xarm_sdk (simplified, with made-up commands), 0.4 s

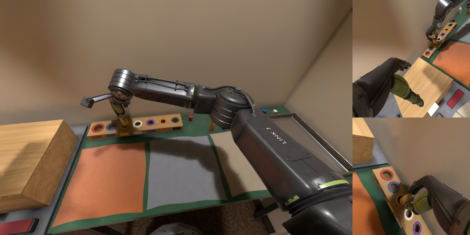R 546 154 87, 1 0 -100, 86 50 0, 19, tips 15 27 124, 24 61 125, 6 60 125, -10 43 56, -22 42 51. L 319 451 312, -1 0 -100, -94 34 1, 96, tips 15 12 123, 21 -106 124, 4 -106 125, -13 -107 122, -28 -104 102. Base. Head -8 45. Camera 102 -8 494, 70 -10 -71, -14 -99 0
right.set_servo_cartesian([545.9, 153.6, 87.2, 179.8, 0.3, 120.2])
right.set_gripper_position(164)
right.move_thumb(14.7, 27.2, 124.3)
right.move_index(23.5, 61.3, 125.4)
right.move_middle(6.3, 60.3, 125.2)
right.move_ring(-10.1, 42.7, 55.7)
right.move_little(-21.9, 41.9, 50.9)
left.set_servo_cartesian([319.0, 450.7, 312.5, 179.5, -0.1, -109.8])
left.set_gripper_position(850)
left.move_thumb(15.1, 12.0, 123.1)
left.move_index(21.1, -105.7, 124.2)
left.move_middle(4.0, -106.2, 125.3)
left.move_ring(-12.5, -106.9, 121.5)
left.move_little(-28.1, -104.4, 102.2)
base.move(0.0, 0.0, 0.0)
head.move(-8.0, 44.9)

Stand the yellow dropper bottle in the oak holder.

right.set_servo_cartesian([546.7, 155.2, 85.2, 179.1, 0.0, 120.1])
right.set_gripper_position(36)
right.move_thumb(15.7, 40.6, 121.0)
right.move_index(22.4, 54.4, 123.4)
right.move_middle(5.9, 53.8, 122.6)
right.move_ring(-10.1, 42.6, 55.7)
right.move_little(-21.3, 41.1, 51.2)
left.set_servo_cartesian([318.7, 450.8, 312.2, 179.5, -0.2, -109.9])
base.move(0.1, 0.0, 0.0)
